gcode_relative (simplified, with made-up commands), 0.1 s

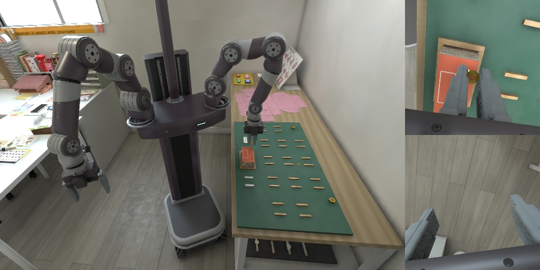R 341 -411 1033, 0 0 -100, 0 100 0, 94. L 168 343 903, -1 1 -100, 41 91 1, 17. Base. Camera 931 -165 1621, -77 23 -59, 33 94 -5

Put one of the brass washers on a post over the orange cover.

T2 G91 G1 X3.7 Y-2.6 Z0.0 A0.0 B0.0 C0.0 S10.8
